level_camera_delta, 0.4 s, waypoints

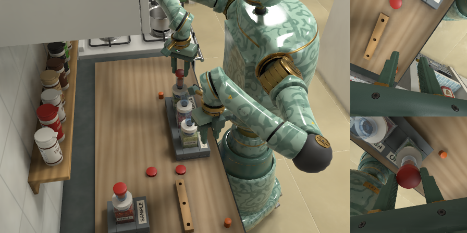R 18 815 1038, 0 100 -1, -91 0 42, 37. L 104 797 695, 0 100 0, 90 0 44, 32. Base. Camera 1037, 0 71 70, 100 0 0

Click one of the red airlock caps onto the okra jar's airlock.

R499513500500501500483 L500500500500500499500 B500500500
